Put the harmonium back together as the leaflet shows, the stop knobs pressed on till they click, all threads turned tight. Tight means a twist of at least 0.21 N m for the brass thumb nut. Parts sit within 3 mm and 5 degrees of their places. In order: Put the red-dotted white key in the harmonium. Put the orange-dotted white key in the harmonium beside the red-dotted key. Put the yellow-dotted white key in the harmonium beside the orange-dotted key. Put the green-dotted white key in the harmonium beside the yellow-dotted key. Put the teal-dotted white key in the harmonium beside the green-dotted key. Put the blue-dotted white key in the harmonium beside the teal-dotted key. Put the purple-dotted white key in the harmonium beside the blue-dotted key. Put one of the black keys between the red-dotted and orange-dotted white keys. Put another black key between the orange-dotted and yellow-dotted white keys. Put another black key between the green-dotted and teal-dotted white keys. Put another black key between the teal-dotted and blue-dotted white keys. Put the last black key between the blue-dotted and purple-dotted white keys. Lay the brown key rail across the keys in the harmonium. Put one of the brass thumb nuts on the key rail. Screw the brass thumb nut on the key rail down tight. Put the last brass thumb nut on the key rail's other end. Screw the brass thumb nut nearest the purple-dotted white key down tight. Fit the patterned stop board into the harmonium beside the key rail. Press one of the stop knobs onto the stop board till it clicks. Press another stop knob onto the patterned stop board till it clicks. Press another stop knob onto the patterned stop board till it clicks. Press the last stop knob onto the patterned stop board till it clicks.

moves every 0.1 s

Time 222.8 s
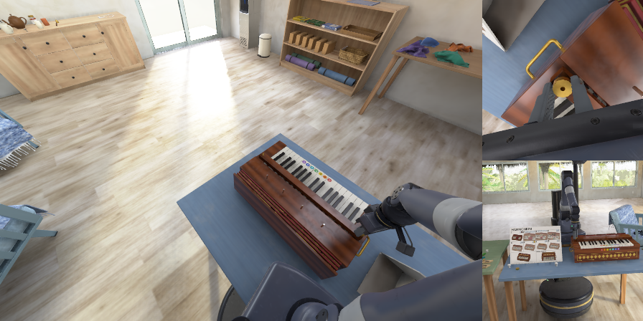C551 R603651293500600500401500490026e570527252

R500499500500553500500
R500499500500553500500
R500499500500553500500
R500499500500553500500
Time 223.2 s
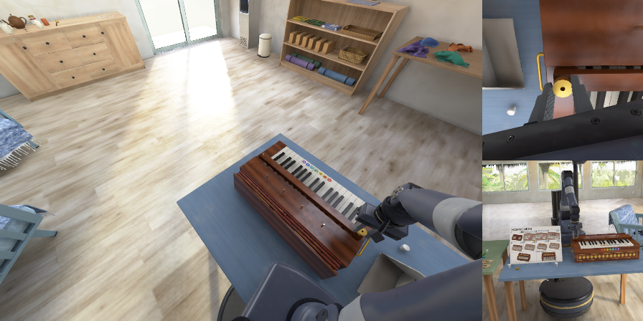C551 R603651293500600500422500563026e570527252

R500499500501554500500
R501499500501553500500
R501499500500553500500
R501499500500553500500
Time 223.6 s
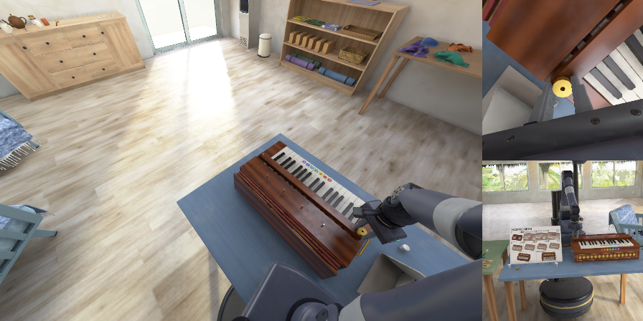C551 R603651293500600500491500600026e570527252

R501499500500552500500
R501499500500553499500
R501499499500553499500
R501499499500553500500
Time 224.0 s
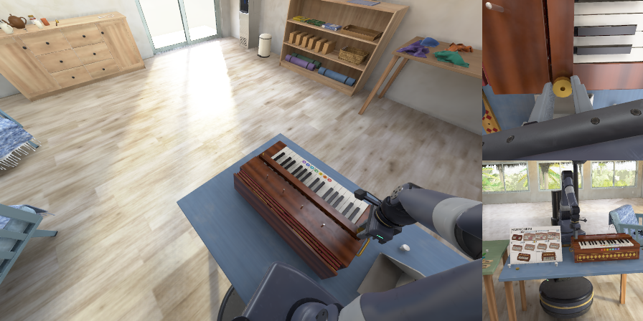C551 R603651293500600500564500577026e570527252

R500499499500553500500
R500499499500553500500
R500499499500553500500
R500499499500552500500
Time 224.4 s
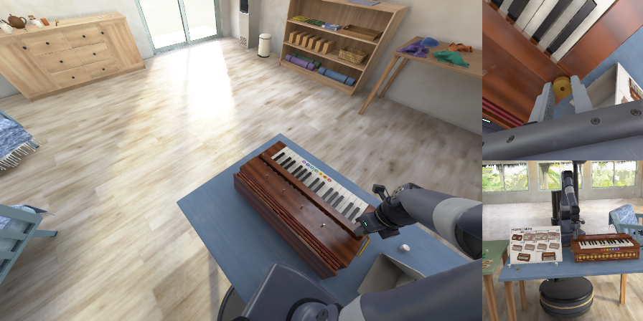C551 R603651293500600500600500508026e570527252

R500499499500549500500
R500499499500530500500
R500499499500511500500
hold
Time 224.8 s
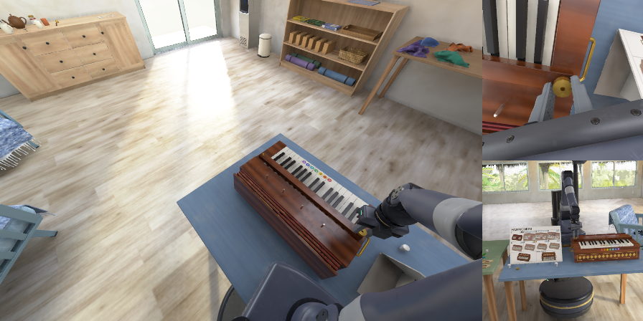C551 R603651293500600500592500461026e570527252

hold
R500499499500500500510
hold
hold
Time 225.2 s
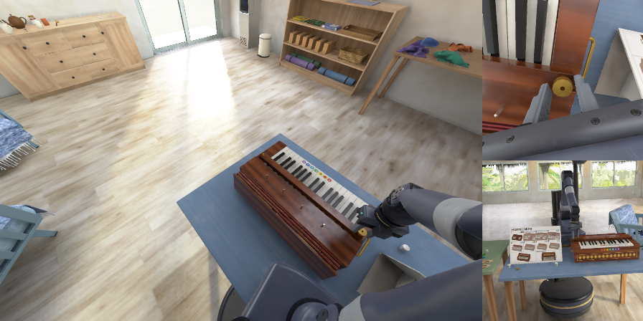C551 R604651293500600500592500461036e570527252

hold
R500500500500496500500
R500500500500478500500
R500499499500459500500
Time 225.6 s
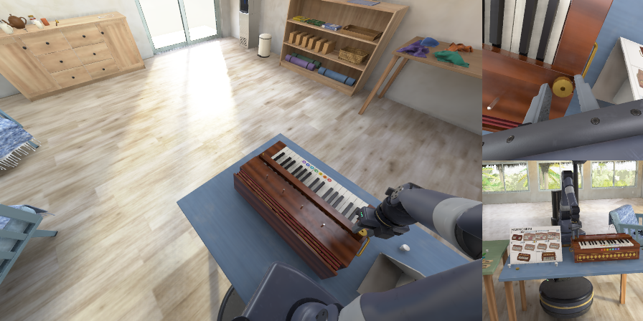C551 R603651293500600500599500483036e570527252

R500499499500450500500
R500500499500448500500
R500500500500448500500
R500500500500448500500
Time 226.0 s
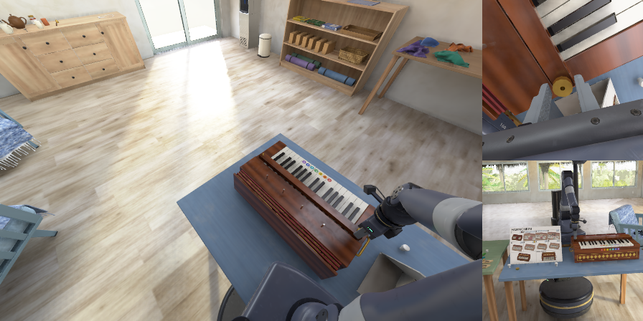C551 R603651293500600500583500557036e570527252

R500499499500447500500
R500499499500447500500
R500500499500448500500
R500500500500448500500
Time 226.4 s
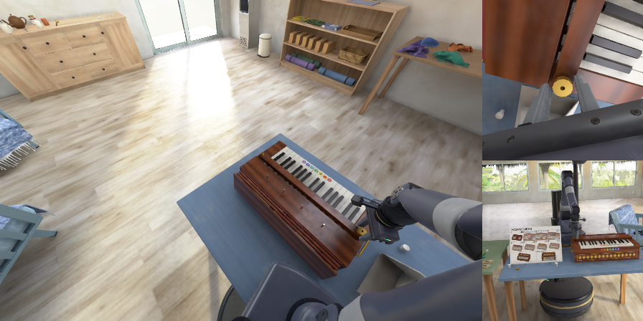C551 R603651293500600500518500598036e569526252

R500500500500448500500
R500500499500448500500
R500500499500447500500
R500499499500448500500
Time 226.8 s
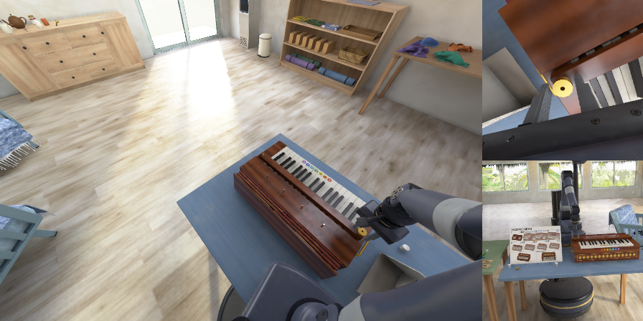C551 R603651293500600500443500582036e569526252

R500499500500447500500
R500500500499448500500
R500500499499448500500
R500500499500447500500
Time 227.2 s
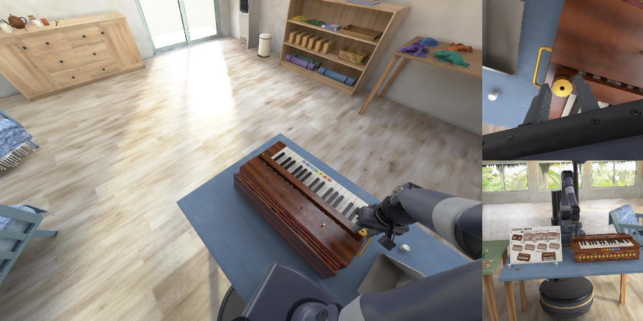C551 R603651293500600500402500519036e569527252

R501499499500448500500
R500499500500448500500
R500500500500447500500
R500500499500447500500
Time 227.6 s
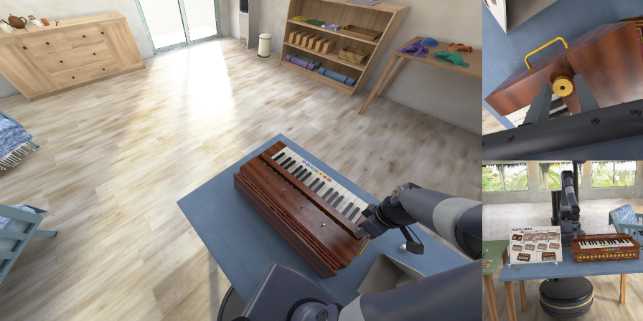C551 R603651293500600500418500443036e569526252

R500500499500448500500
R500499499500448500500
R500500500500448500500
R500500500500450500500
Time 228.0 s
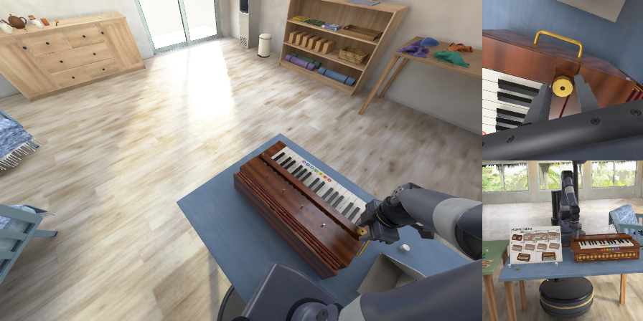C551 R603651293500600500481500402036e569526252

R500500499500463500500
R500500499500476500500
R500500499500488500500
hold
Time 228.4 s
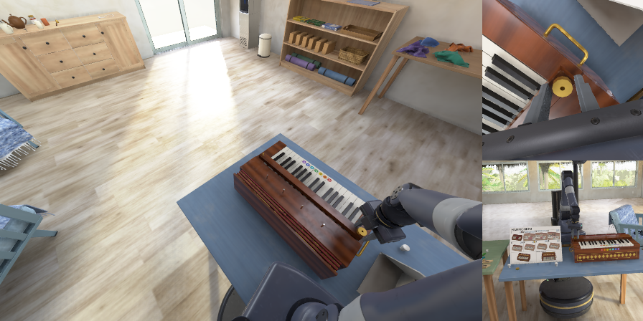C551 R603651293500600500513500401036e570527252

hold
R500500500500500500464
hold
hold
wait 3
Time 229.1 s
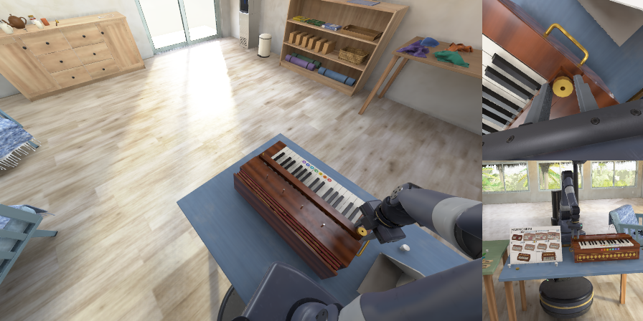C551 R603651293500600500513500401030e570527252

hold
hold
R500499500500504500500
R500499500500523500500
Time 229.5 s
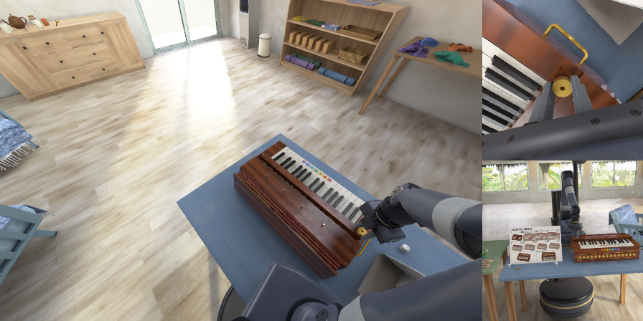C551 R603651293500600500506500400026e570527252

R500499500501542500500
R500499500501551500500
R500499499500554500500
R500499499500554500500
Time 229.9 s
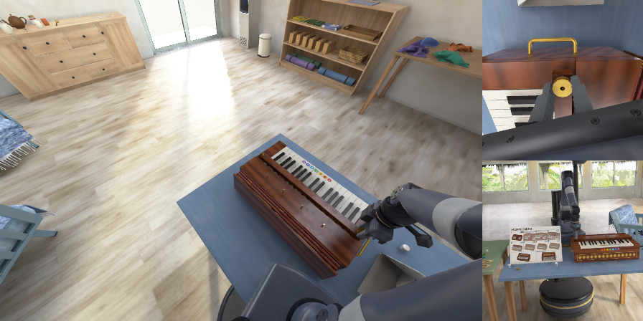C551 R603651293500600500436500423026e570527252

R500499499500553500500
R500499499500554500500
R500499499500554500500
R500499499500553500500
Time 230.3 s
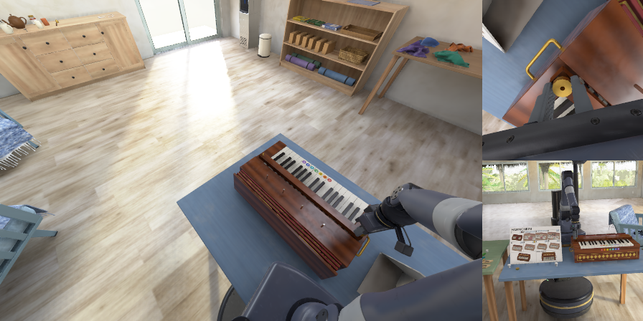C551 R603651293500600500400500493026e570527252

R500499499500554500500
R500499499500554500500
R500499499500553500500
R500499499500554500500
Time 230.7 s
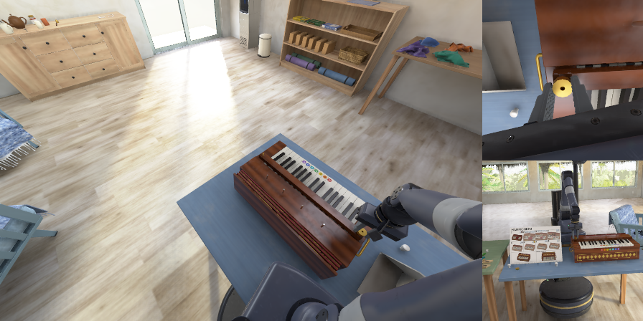C551 R603651293500600500426500567026e570527252

R500499499500554500500
R500499499500553500500
R500499499500553500500
R500499499500554500500
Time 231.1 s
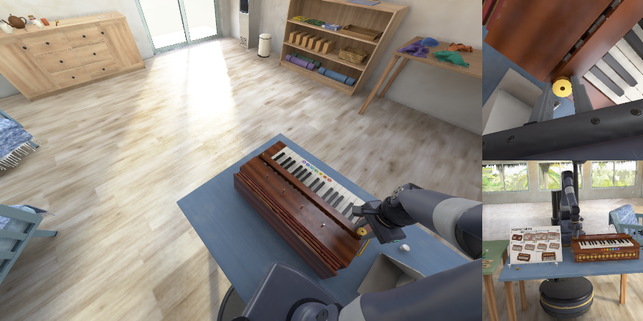C551 R604651293500600500497500600026e570527252

R500499500500554500500
R500499500500555500500
R500499500500553500500
R500499500500553500500
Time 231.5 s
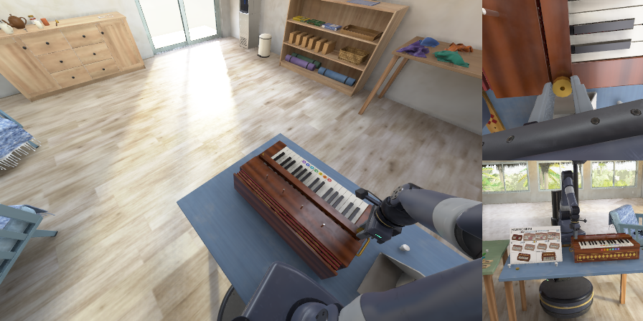C551 R603651293500600500570500572026e570527252

R500499500500554500500
R500499500500554500500
R500499500500553500500
R500499500500553500500
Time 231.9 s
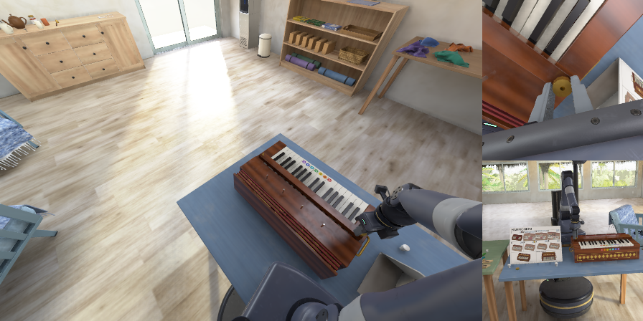C551 R603651293500600500600500499026e570527252

R500499500500550500500
R500498500500531500500
hold
hold
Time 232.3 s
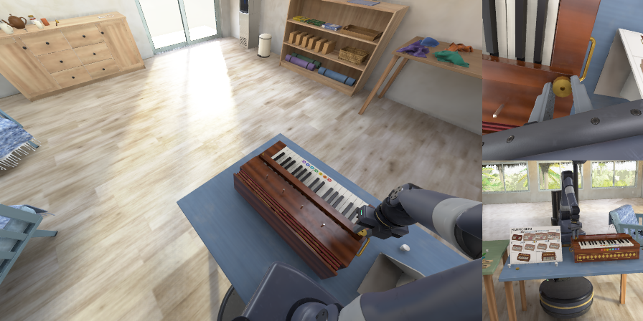C551 R603651293500600500592500462026e570527252

R500498500500500500500
hold
R500498500500500500510
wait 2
R500500499
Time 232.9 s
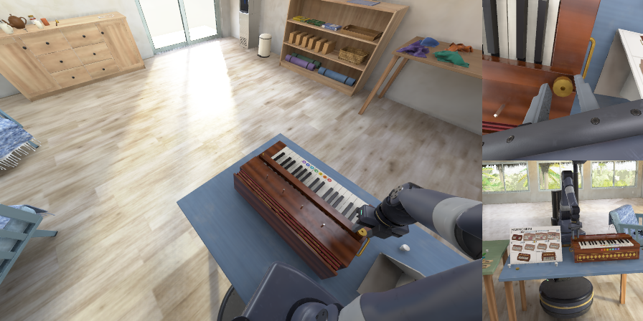C551 R604651293500600500592500462036e570527252

R500500499500496500500
R500500499500478500500
R500500499500459500500
R500500499500450500500
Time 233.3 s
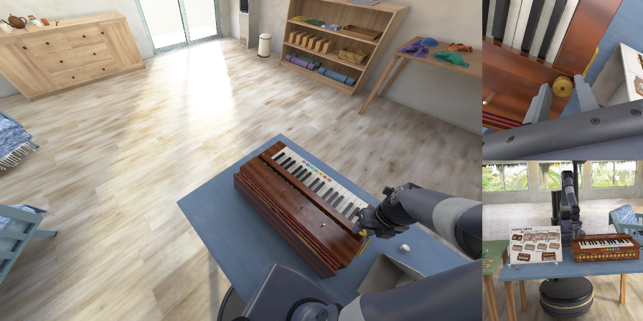C551 R604651293500600500600500493036e570527252

R500500499500448500500
R500500499500448500500
R500500499500448500500
R500499500500448500500
